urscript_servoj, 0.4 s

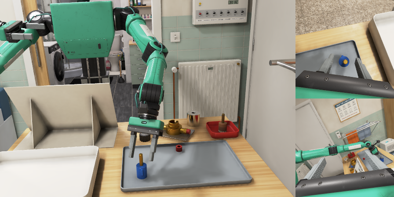R joints 41 39 -19 112 -66 60 -24, 559 -125 472, 13 99 -7, 96 -14 -23, 110. L joints 67 17 -64 31 -107 50 -19, 892 244 85, 46 -24 -85, -44 -90 1, 60. Torso joints 770. Base. Camera 1676 222 551, -94 6 -32, 8 100 -4
servoj([0.7188, 0.6740, -0.3307, 1.9572, -1.1571, 1.0534, -0.4226]) # right
rq_move(0) # right
servoj([1.1692, 0.2914, -1.1097, 0.5380, -1.8683, 0.8806, -0.3399]) # left
rq_move(117) # left
set_torso([0.770])
set_base([0.000, 0.000, 0.0000])

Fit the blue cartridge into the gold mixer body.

servoj([0.7185, 0.6743, -0.3305, 1.9582, -1.1570, 1.0531, -0.4222]) # right
servoj([1.1540, 0.2281, -1.0912, 0.3975, -1.8356, 0.8245, -0.4405]) # left
set_base([0.000, 0.000, 0.0001])
